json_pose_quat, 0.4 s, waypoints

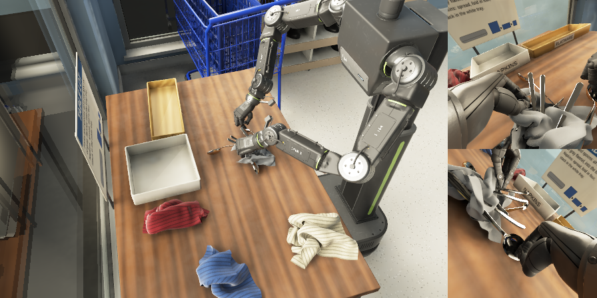R 469 -159 810, 6 10 -99, 93 34 9, 0, tips 18 37 67, 16 32 101, 5 36 62, -9 34 55, -19 32 51. L 514 -8 853, -5 -42 -91, -99 17 -3, 0, tips 13 -37 103, 18 -43 106, 5 -39 106, -11 -38 102, -23 -39 91. Base. Camera 789 919 1906, -14 -66 -74, -97 24 -3
{"right": {"position": [0.469, -0.159, 0.810], "rotation": [0.003, -0.570, -0.819, -0.059], "gripper": 0.000, "thumb": [0.018, 0.037, 0.067], "index": [0.016, 0.032, 0.101], "middle": [0.005, 0.036, 0.062], "ring": [-0.009, 0.034, 0.055], "little": [-0.019, 0.032, 0.051]}, "left": {"position": [0.514, -0.008, 0.853], "rotation": [0.156, 0.628, -0.748, 0.148], "gripper": 0.000, "thumb": [0.013, -0.037, 0.103], "index": [0.018, -0.043, 0.106], "middle": [0.005, -0.039, 0.106], "ring": [-0.011, -0.038, 0.102], "little": [-0.023, -0.039, 0.091]}, "base": [0.000, 0.000, 0.000]}

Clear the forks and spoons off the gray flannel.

{"right": {"position": [0.467, -0.161, 0.804], "rotation": [0.004, -0.571, -0.819, -0.057], "thumb": [0.018, 0.038, 0.068], "index": [0.015, 0.037, 0.103], "middle": [0.005, 0.036, 0.063], "little": [-0.019, 0.032, 0.050]}, "left": {"position": [0.508, 0.024, 0.855], "rotation": [0.157, 0.628, -0.748, 0.147], "thumb": [0.015, -0.056, 0.093], "index": [0.016, -0.026, 0.098], "middle": [0.004, -0.031, 0.101], "ring": [-0.011, -0.039, 0.102]}}
